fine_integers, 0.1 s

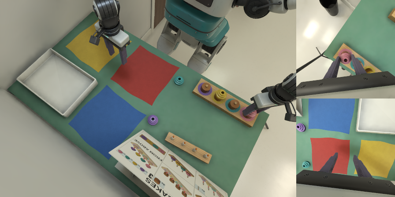R 476 -105 915, 0 0 -100, 0 -100 0, 64. L 280 484 841, 0 0 -100, 77 -64 0, 46. Base. Camera 749 289 1590, -28 -23 -93, -64 77 0
47632,-10477,91513,31369,0,16,6384,27965,48386,84100,-28467,-13276,-79,4604,0,0,0

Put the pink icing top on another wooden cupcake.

47635,-10472,91516,31369,1,18,6384,27964,48390,84096,-28467,-13277,-72,6404,-7,0,0
